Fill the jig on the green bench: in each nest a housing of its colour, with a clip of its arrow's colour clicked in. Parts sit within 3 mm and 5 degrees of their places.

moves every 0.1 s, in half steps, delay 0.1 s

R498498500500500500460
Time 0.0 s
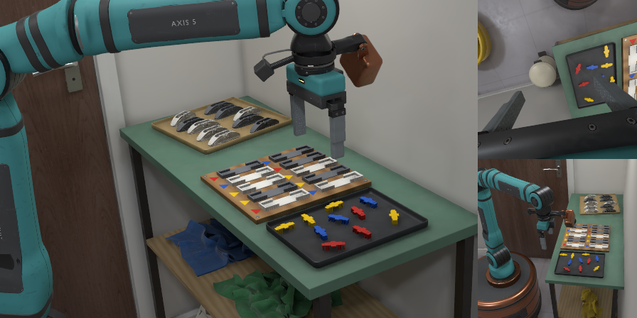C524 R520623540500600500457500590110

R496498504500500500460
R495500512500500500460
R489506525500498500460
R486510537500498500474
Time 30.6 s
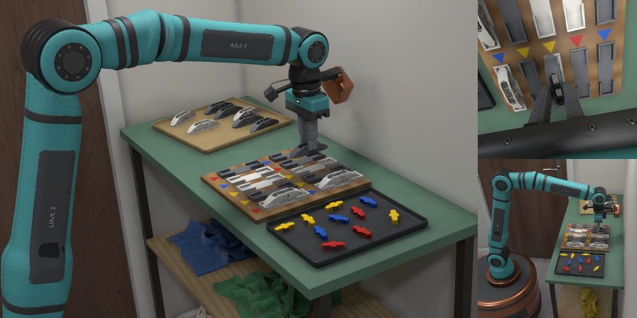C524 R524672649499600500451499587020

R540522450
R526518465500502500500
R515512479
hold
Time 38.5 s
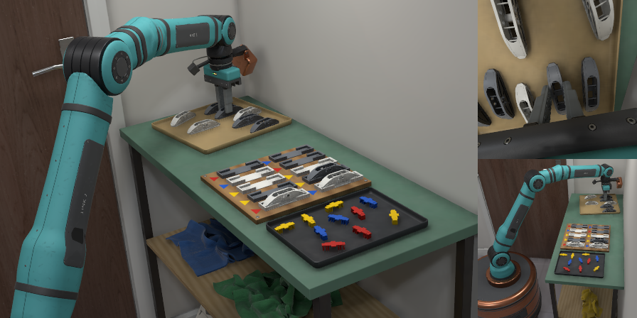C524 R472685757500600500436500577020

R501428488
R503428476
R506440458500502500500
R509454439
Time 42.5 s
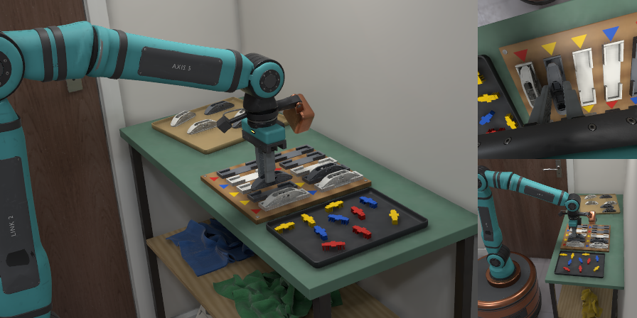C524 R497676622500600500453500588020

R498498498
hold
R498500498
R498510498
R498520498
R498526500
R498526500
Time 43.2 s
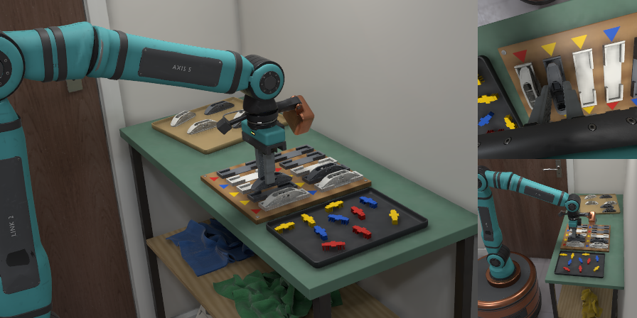C524 R497678622500600500453500588020

R498520500
R498514498500500500511
hold
hold
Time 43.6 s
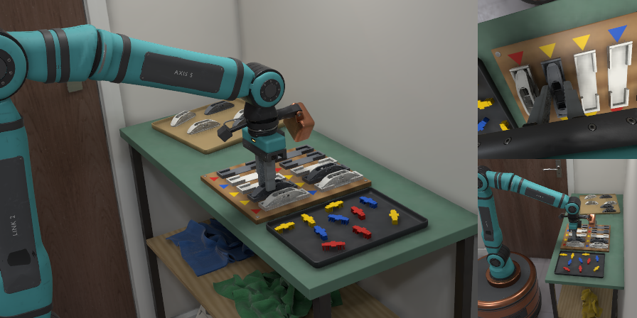C524 R497682622500600500453500588031

hold
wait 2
R498482502
R496466508
R491456520
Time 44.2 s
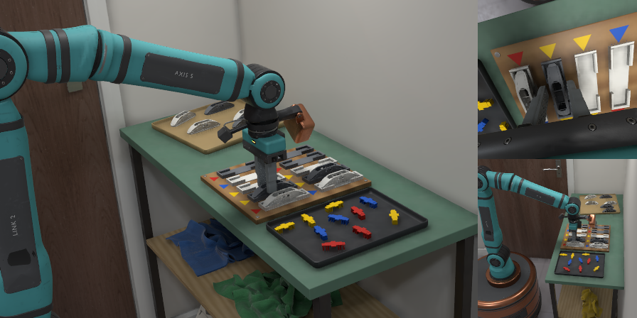C524 R497682622500600500453500588031

R484456537
R477462557
R470470578500498500500
R463480596
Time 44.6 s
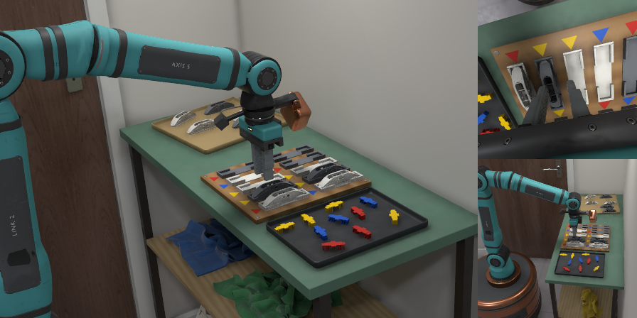C524 R496675627500600500453500588031

R459490610502496500500
R454494624
R448498635502496500500
R445498645
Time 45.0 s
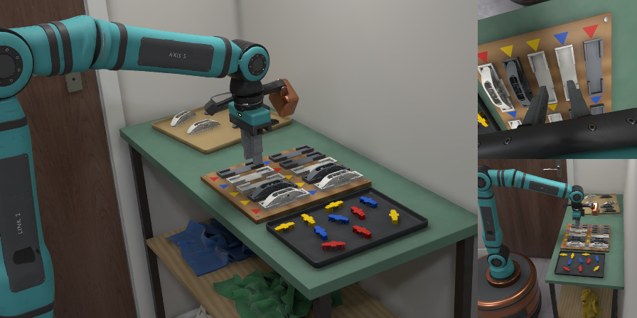C524 R490673643500600500451500587031

R441498653500496500500
R439498659
R440498663502496500500
R440498663
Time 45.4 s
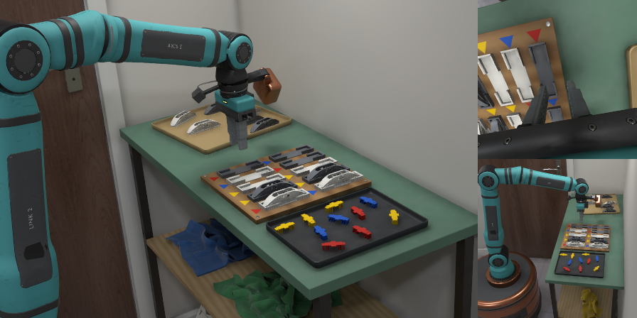C524 R481673667500600499450501587031

R438498663502496500500
R439498659
R441498655
R445498649502496502500
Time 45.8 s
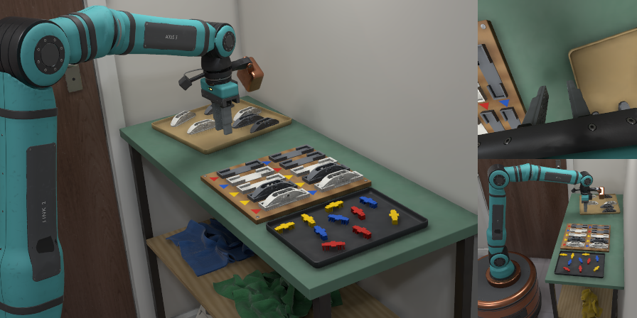C524 R472673692501600499448501586031

R447502641
R452508628
R455516616502498500500
R461522600502498500500
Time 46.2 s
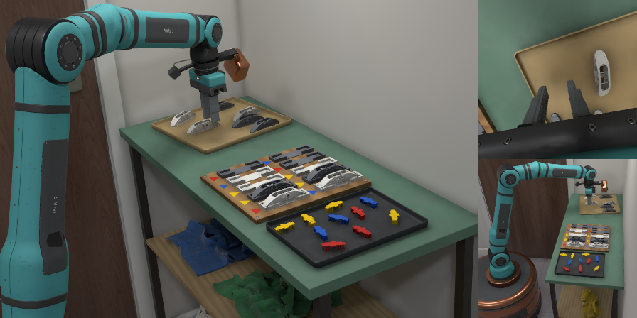C524 R464674715500600500447500585031

R468526584
R475524565500498500500
R482520545
R489510527
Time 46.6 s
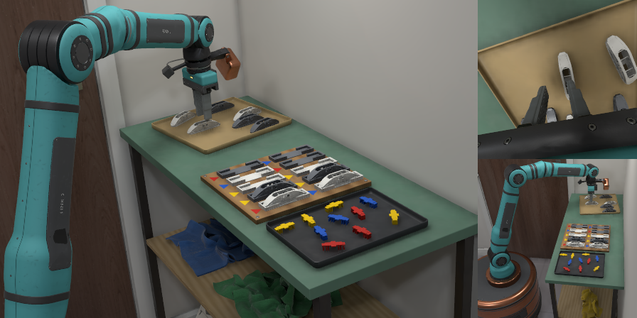C524 R458678730500600500446500584031

hold
hold
hold
hold
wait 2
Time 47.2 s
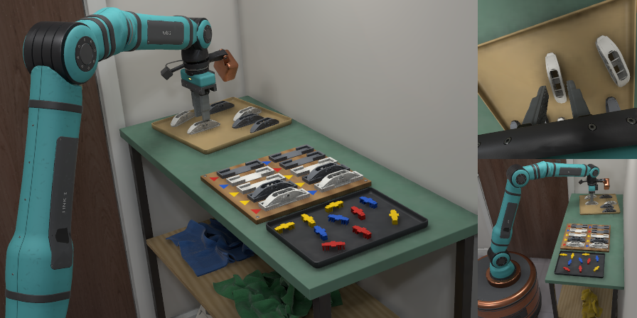C524 R457680734500600500446501584031

R500496496
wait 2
R500504496
R500514496
R500524498
R500528498
R500520498
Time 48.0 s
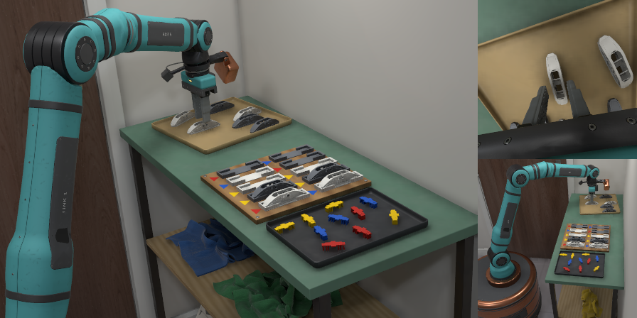C524 R457681733500600500446501584031

R498510498502500500500
hold
R498498498502500500469
hold
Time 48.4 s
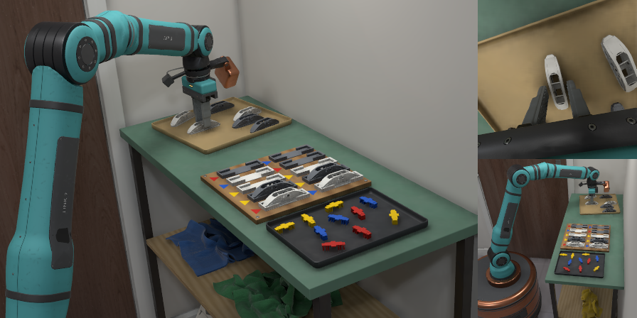C524 R457684733500600500446500584031

hold
hold
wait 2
R500472498
R502448496
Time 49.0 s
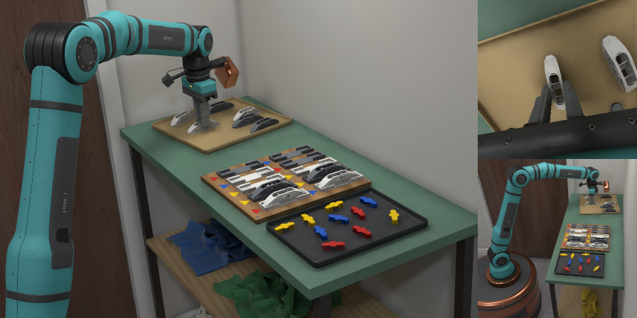C524 R457684734500600500446500584020

R507430488
R515428477
R528440461
R543454446500502500500
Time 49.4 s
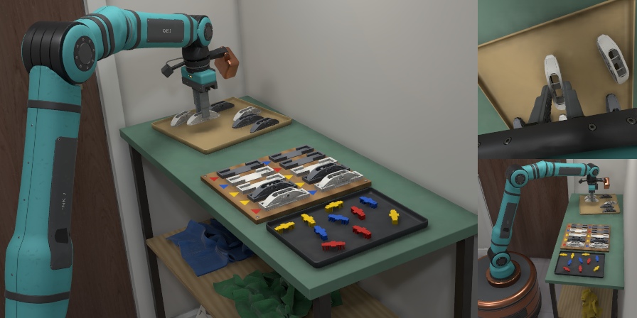C524 R458676732500600500446500584020

R559470427
R572482410500504500500
R583490396
R593496385498504500500
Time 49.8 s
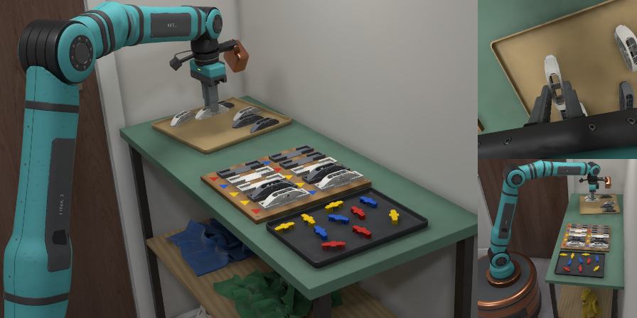C524 R466671723500600501446500584020

R600496377
R606498369498504500500
R612496365
R613496360500504498500
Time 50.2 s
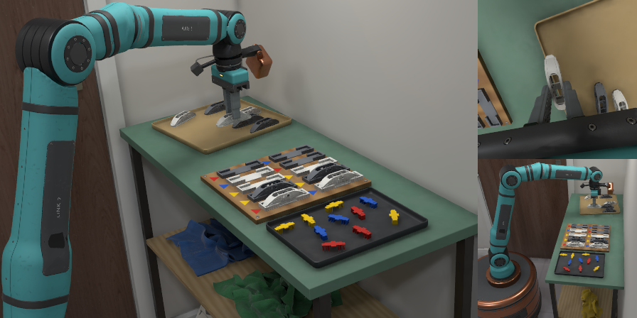C524 R481671705499600500448500585020

R613496360500504498500
R611498361
R610498367500504498500
R606502371
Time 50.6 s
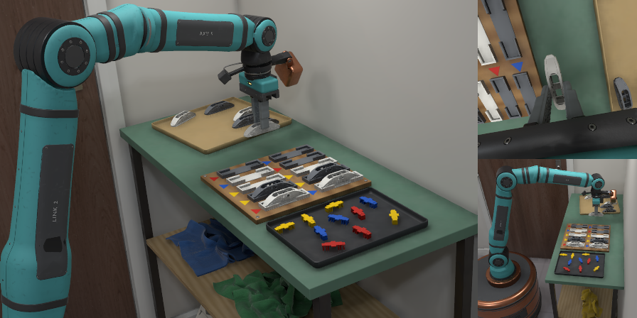C524 R499670683500600500450499587020

R598508381
R589514390498502500500
R578522404
R566526419498504500500
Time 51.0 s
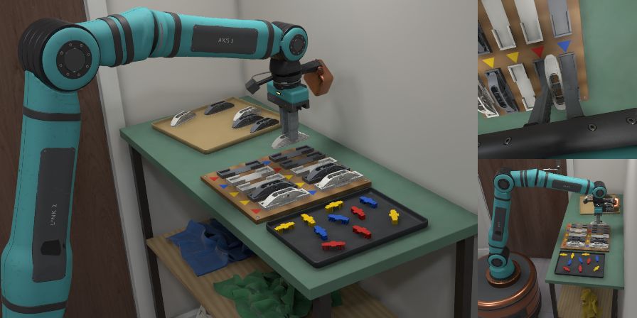C524 R515672664500600501451499587020

R551524438
R536518454500502498500
R519508473
R509502486
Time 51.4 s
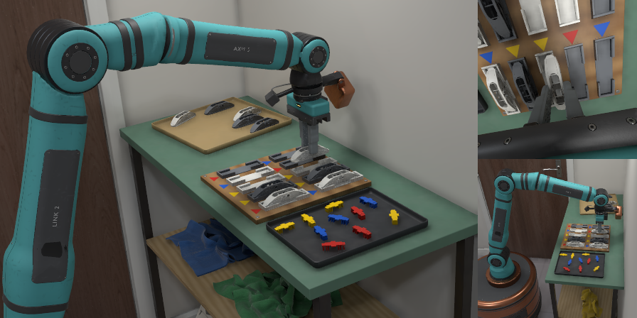C524 R524676653499600500453500588020

hold
hold
hold
hold
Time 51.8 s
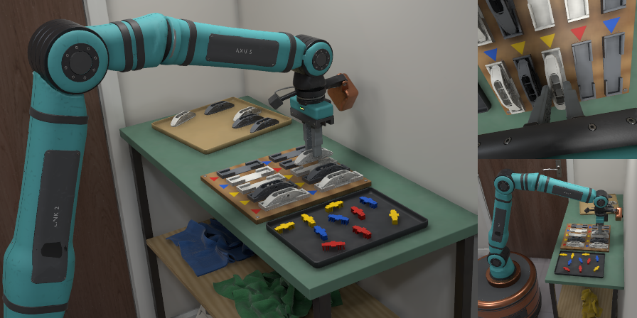C524 R526676651500600500453500588020

hold
R498498500
R496498500
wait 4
R500510500
R500520498
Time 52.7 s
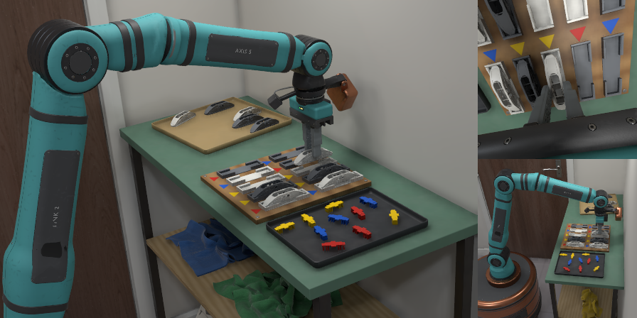C524 R525676652500600500453500588020

R500528498
R498528498
R498520498
R498512500500500500511
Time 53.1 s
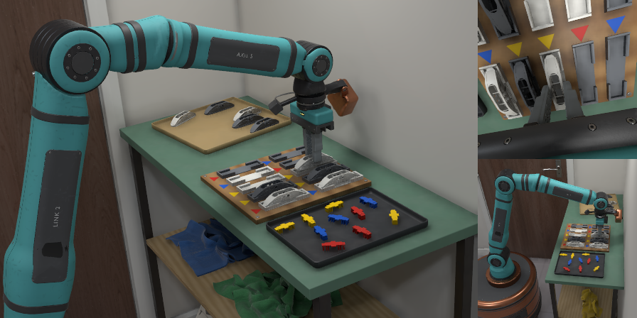C524 R525680652500600500453500588020

hold
hold
hold
R500498498
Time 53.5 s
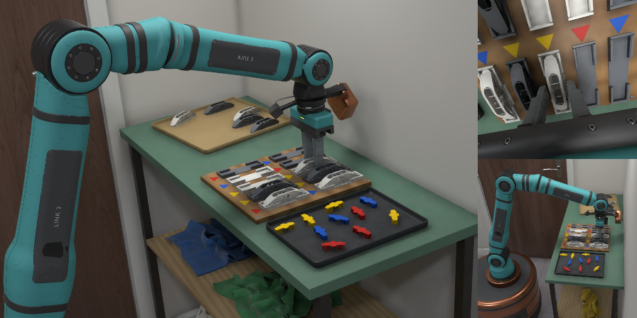C524 R525682652500600500453500588031

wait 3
R496482502
R494466508
R485454525
R476454545
